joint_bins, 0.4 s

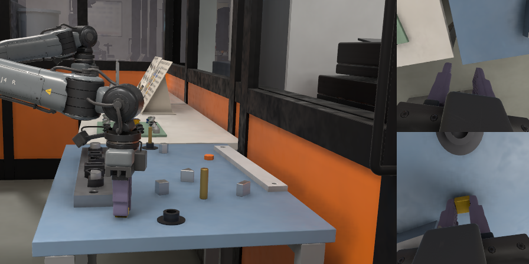R joints -17 -6 18 102 7 -84 -3, 302 -341 19, 0 0 -100, -38 -92 0, 23. L joints -11 -5 24 117 0 -106 -55, 330 376 151, 0 0 -100, -52 -86 0, 37. Torso joints 588. Base. Camera 100 -1255 333, 36 92 -17, 93 -36 3

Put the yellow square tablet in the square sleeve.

119 134 109 156 135 108 140 35 128 128 128 128 128 128 128 99 128 128 128 128
